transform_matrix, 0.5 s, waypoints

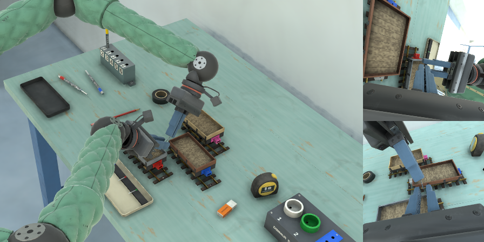R 761 312 101, 62 53 -57, 65 -76 0, 14. L 783 337 122, -35 -64 -69, -54 -46 70, 1. Camera 864 -788 1144, -4 75 -66, 99 9 5
right matrix: 0.434 0.650 0.623 0.761 0.373 -0.760 0.533 0.312 0.820 0.001 -0.572 0.101; gripper: 0.014
left matrix: 0.766 -0.542 -0.345 0.783 -0.615 -0.461 -0.640 0.337 0.188 0.702 -0.687 0.122; gripper: 0.001

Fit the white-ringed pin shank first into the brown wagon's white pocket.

right matrix: 0.568 0.674 0.472 0.703 0.527 -0.738 0.420 0.294 0.632 0.010 -0.775 0.090
left matrix: 0.720 -0.671 -0.176 0.790 -0.654 -0.572 -0.496 0.363 0.232 0.472 -0.850 0.121; gripper: 0.000
